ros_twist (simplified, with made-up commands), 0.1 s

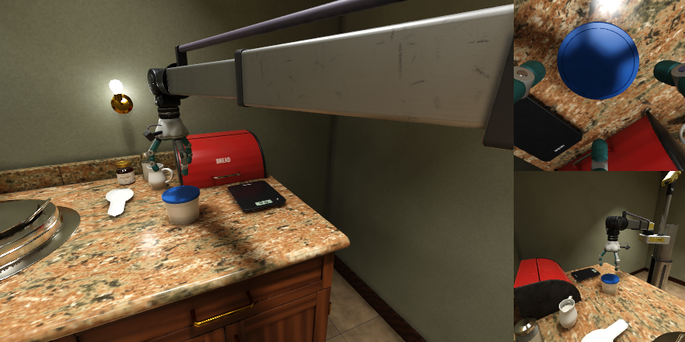R 500 885 1084, 1 1 -100, 46 89 1, 106, tips 0 -61 147, 53 30 147, -53 31 147. Camera -63 361 1330, 86 38 -35, 40 -92 -3

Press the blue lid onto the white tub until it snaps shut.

finished: true
